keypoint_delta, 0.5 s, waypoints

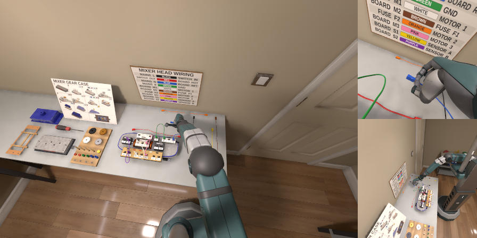R -31 854 493, -36 93 10, 26 0 97, 0, tips 18 41 106, 20 51 108, 7 45 63. Base. Head 82 58. Camera 930, 0 85 53, 100 0 0

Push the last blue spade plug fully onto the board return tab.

R499425489501502495502501504t502513492i502488492m500499501 B500500500
